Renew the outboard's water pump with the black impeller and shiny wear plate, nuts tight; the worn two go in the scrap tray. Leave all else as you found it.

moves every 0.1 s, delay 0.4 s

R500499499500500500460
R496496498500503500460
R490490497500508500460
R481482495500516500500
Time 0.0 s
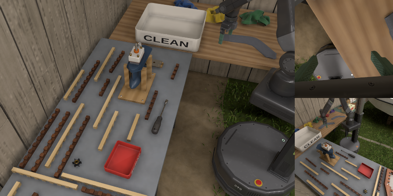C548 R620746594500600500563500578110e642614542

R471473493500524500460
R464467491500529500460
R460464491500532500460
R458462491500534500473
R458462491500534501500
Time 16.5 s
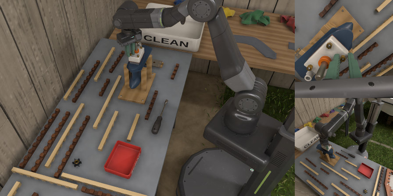C548 R483713514500600500408500460016e553617467

R501499499500557500500
R501499500500557500500
R501499500500557500500
R501499500500557500500
R501499499500556500500
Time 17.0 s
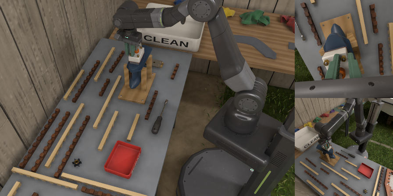C548 R483713514500600500422500563016e553617467

R501500500500556500500
R501500500500557500500
R501499500500557500500
R501499499500557500500
R501499499500557500500
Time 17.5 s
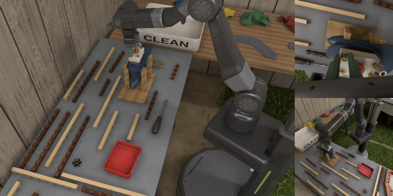C548 R483713514500600500509500600016e553617467

R502499500500557500500
R501499500500557500500
R501499500500557500500
R501499500500557500500
R501499500500557500500
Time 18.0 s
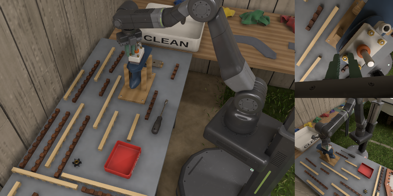C548 R483713514500600500596500527016e553617466

R501500500500557501500
R501500500500553501484
R501499499500532500500
R501499499500511500500
hold
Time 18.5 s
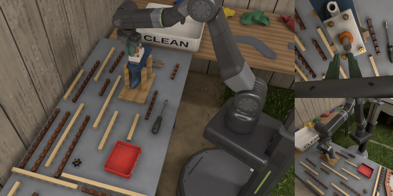C548 R483713515500600500576500435016e553617467

hold
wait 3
R501499500500475500500
R501499500500451500500
R501499500500444500500
R501499500500444500500
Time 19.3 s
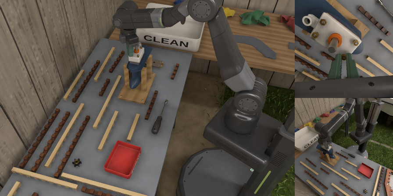C548 R483713514500600500545500411009e553617467

R501499500500443500500
R500499501500443500500
R500499501500443500500
R499499501500443501500
R499499501500443501500
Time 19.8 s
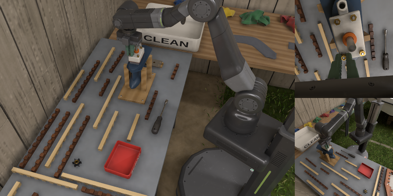C548 R483713514500600500598500480009e553617467

R499499500500443501500
R498499500500444501500
R498499500500444501500
R498499500500443501500
R498499499500443501500
